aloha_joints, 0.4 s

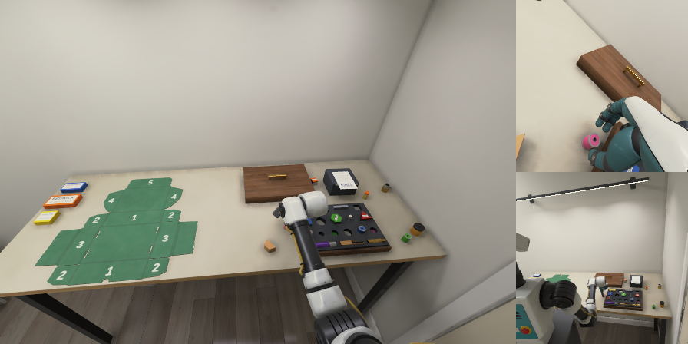R joints 18 6 90 7 -71 -2, 543 -261 47, 0 1 -100, 100 4 0, 35, tips 15 22 125, 24 72 125, 6 72 126, -10 40 66, -21 39 59. Torso joints 442. Base. Camera 75 -25 706, 75 -19 -63, -25 -97 0
[0.316, 0.101, 1.569, 0.130, -1.239, -0.035, 0.37, 0.015, 0.022, 0.125, 0.024, 0.072, 0.125, 0.006, 0.072, 0.126, -0.010, 0.040, 0.066, -0.021, 0.039, 0.059, 0.442, 0.000, 0.000, 0.000]

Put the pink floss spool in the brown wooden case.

[0.308, 0.096, 1.530, 0.127, -1.192, -0.040, 0.37, 0.015, 0.022, 0.125, 0.024, 0.072, 0.125, 0.006, 0.072, 0.126, -0.010, 0.040, 0.066, -0.021, 0.039, 0.059, 0.442, 0.000, 0.000, 0.000]
